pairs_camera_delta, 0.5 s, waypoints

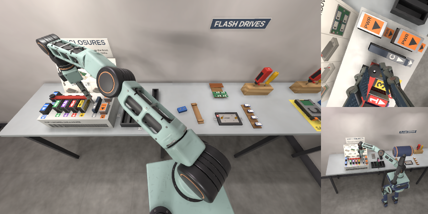R -436 -76 682, -1 61 79, 62 62 -47, 27. Base. Head -9 53. Camera 688, 0 -61 -79

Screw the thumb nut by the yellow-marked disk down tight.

position x=+1 y=+0 z=+0 rotation rx=-0.5 ry=+25.9 rz=+33.3 grip=-27 | base forward=+0 left=+0 turn_left=+0.0
